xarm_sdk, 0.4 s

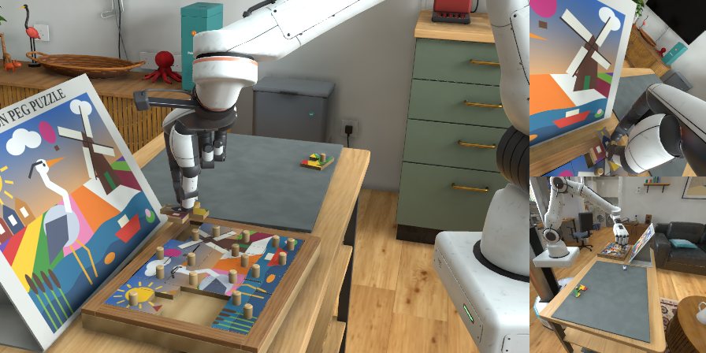R 632 -43 858, 1 -1 -100, 32 -95 2, 0, tips 22 53 177, 23 82 179, 9 63 96, -14 59 85, -31 58 77. Base. Camera 555 983 1301, -5 -93 -37, -100 4 3
arm.set_servo_cartesian([632.5, -42.6, 858.1, 179.1, -0.4, 18.5])
arm.set_gripper_position(0)
arm.move_thumb(21.6, 52.7, 176.9)
arm.move_index(22.7, 81.6, 178.7)
arm.move_middle(9.3, 63.0, 96.0)
arm.move_ring(-14.0, 59.2, 85.2)
arm.move_little(-30.6, 57.6, 77.2)
base.move(0.0, 0.0, 0.0)

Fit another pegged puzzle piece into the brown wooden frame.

arm.set_servo_cartesian([629.2, 70.3, 857.2, 180.2, -0.1, 17.0])
arm.move_thumb(22.9, 58.7, 175.2)
arm.move_index(23.5, 75.9, 177.1)
arm.move_middle(9.3, 62.9, 95.7)
arm.move_ring(-14.2, 59.4, 84.9)
arm.move_little(-30.0, 57.5, 77.1)
